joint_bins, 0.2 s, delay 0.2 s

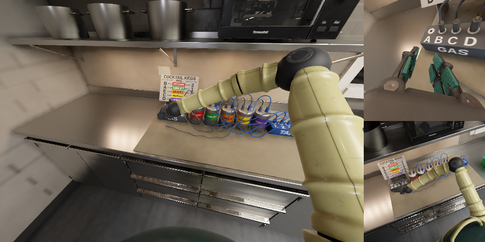R joints 118 9 54 100 44 29 141, 830 233 133, 63 51 -59, 8 -80 -60, 36. Torso joints 660. Base. Camera 137 11 603, 80 10 -60, 13 -99 0

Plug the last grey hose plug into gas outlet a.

136 121 120 123 178 123 114 83 128 128 128 128
